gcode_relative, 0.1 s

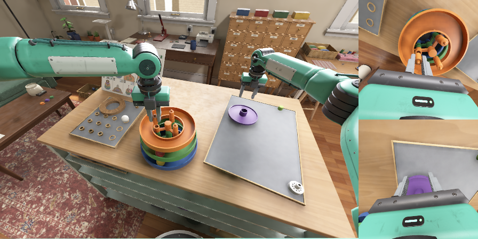R 789 -369 82, 1 1 -100, -20 -98 -1, 54. L 513 86 187, 0 1 -100, 0 -100 -1, 17. Base. Camera 138 -1 560, 70 0 -71, 0 -100 0

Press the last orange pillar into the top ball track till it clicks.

T2 G91 G1 X0.0 Y0.0 Z0.0 A0.0 B0.0 C0.0 S0.5
